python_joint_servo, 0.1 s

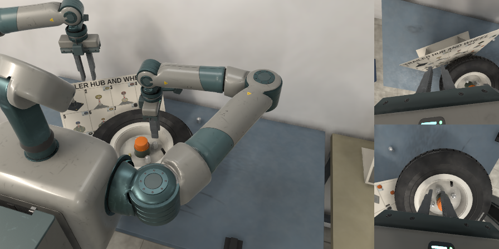R joints 94 28 -93 125 -88 88 -6, 463 -77 213, 0 0 -100, -98 -20 0, 27. L joints 105 44 -91 110 -77 95 -94, 560 220 323, 0 0 -100, 34 -94 0, 27. Torso joints 746. Base. Camera -279 -412 1086, 67 20 -72, 29 -96 1
right.servo_j([1.642, 0.496, -1.617, 2.176, -1.530, 1.529, -0.097])
right.gripper.move(0.027)
left.servo_j([1.835, 0.764, -1.593, 1.914, -1.343, 1.659, -1.634])
left.gripper.move(0.027)
torso.move(0.746)
base.move(0.000, 0.000, 0.000)

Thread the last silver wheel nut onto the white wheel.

right.servo_j([1.660, 0.525, -1.591, 2.034, -1.495, 1.562, -0.433])
right.gripper.move(0.030)
left.servo_j([1.835, 0.763, -1.593, 1.912, -1.343, 1.659, -1.636])
